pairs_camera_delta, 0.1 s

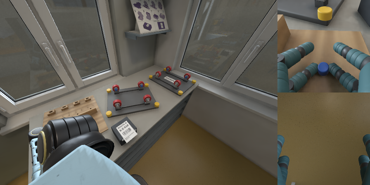R 328 675 278, 0 75 66, 57 -54 62, 112, tips 19 -66 131, 19 66 131, -19 66 131, -19 -66 131. L -351 214 622, 74 -4 67, 59 53 -61, 27, tips 19 22 131, 19 -22 131, -19 -15 130, -19 15 130. Base. Head 44 41. Camera 1266, 0 -76 -65

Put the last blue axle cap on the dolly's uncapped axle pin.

R: position x=+0 y=+0 z=+0 thumb thumb_x=+0 thumb_y=+0 thumb_z=+0 index index_x=+0 index_y=+0 index_z=+0 middle middle_x=+0 middle_y=+0 middle_z=+0 ring ring_x=+0 ring_y=+0 ring_z=+0 | L: position x=+0 y=-2 z=-1 grip=+1 thumb thumb_x=+0 thumb_y=+0 thumb_z=+0 index index_x=+0 index_y=+1 index_z=+0 middle middle_x=+0 middle_y=+11 middle_z=-4 ring ring_x=+0 ring_y=-10 ring_z=-4 | base forward=+0 left=+0 turn_left=+0.0 | head pan=-0.2 tilt=+0.1
